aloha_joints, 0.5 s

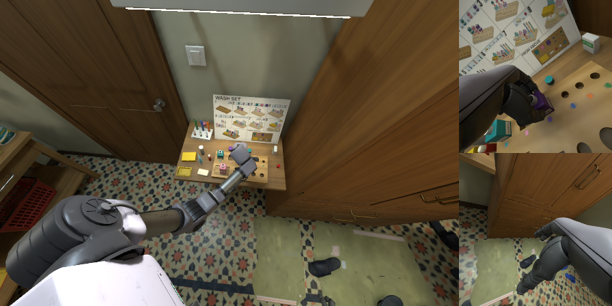R joints -41 21 129 5 -50 17, 270 -330 83, 0 0 -100, 100 0 0, 96, tips 15 -12 123, 26 105 124, 5 106 125, -16 106 122, -40 102 103. L joints 16 -3 75 -28 -63 44, 568 303 71, 1 -1 -100, -79 -61 0, 31, tips 15 -23 124, 22 -69 126, 5 -69 126, -12 -43 56, -28 -41 51. Torso joints 539. Base. Head 45 60. Camera 207 47 856, 35 36 -87, 71 -70 0
[0.285, -0.059, 1.318, -0.481, -1.104, 0.770, 0.32, 0.015, -0.023, 0.124, 0.022, -0.069, 0.126, 0.005, -0.069, 0.126, -0.012, -0.043, 0.056, -0.028, -0.041, 0.051, -0.720, 0.364, 2.247, 0.096, -0.870, 0.296, 1.00, 0.015, -0.012, 0.123, 0.026, 0.105, 0.124, 0.005, 0.106, 0.125, -0.016, 0.106, 0.122, -0.040, 0.102, 0.103, 0.539, 0.000, 0.000, 0.000, 0.790, 1.045]

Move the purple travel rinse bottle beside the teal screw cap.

[0.284, -0.059, 1.308, -0.483, -1.094, 0.776, 0.43, 0.015, -0.017, 0.124, 0.023, -0.075, 0.125, 0.005, -0.075, 0.126, -0.012, -0.042, 0.057, -0.028, -0.040, 0.052, -0.720, 0.364, 2.247, 0.096, -0.869, 0.297, 1.00, 0.015, -0.012, 0.123, 0.026, 0.105, 0.124, 0.005, 0.106, 0.125, -0.016, 0.106, 0.122, -0.040, 0.102, 0.103, 0.539, 0.000, 0.000, 0.000, 0.790, 1.045]
